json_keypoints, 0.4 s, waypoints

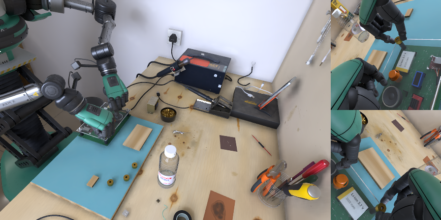R 592 -62 64, 0 -1 -100, 91 42 0, 5, tips 15 32 125, 16 58 125, 7 45 70, -10 41 62, -22 40 56. L 541 60 61, 1 0 -100, -82 57 -1, 32, tips 15 -14 124, 15 -79 126, 6 -43 74, -10 -40 66, -22 -39 60. Base. Camera 926 -399 558, -27 72 -64, 91 41 7
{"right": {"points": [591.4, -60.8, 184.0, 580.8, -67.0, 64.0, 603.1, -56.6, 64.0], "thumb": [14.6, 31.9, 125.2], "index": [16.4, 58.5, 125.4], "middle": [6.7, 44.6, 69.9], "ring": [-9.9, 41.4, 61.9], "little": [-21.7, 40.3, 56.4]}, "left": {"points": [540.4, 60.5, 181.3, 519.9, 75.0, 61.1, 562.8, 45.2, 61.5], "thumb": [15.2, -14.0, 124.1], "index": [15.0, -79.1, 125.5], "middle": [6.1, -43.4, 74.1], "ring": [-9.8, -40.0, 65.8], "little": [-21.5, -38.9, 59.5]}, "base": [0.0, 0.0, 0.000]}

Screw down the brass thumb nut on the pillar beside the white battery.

{"right": {"points": [592.2, -60.4, 183.3, 579.0, -67.7, 63.3, 606.1, -55.0, 63.3], "thumb": [12.9, 28.4, 124.7], "index": [18.8, 62.4, 125.6], "middle": [6.7, 44.6, 69.1], "ring": [-10.0, 41.3, 61.9], "little": [-20.9, 40.4, 55.7]}, "left": {"points": [539.3, 61.7, 172.9, 518.4, 76.4, 52.7, 561.7, 46.4, 53.1], "thumb": [16.2, -13.5, 124.4], "index": [15.3, -79.2, 125.6], "middle": [6.1, -43.4, 74.2], "ring": [-9.9, -40.0, 65.9], "little": [-21.3, -39.0, 59.5]}, "base": [0.0, 0.1, 0.000]}
